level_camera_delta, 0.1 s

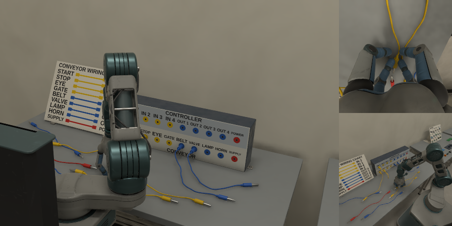R -181 803 1318, -1 100 0, -94 -1 -34, 30, tips 0 -26 157, 27 0 158, 0 22 160, -15 0 158. Base. Camera 1625, 2 38 92, 100 -5 0

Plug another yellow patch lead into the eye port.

R502503500500500499485t500500500i499500500m500490497r505500498 B500500500
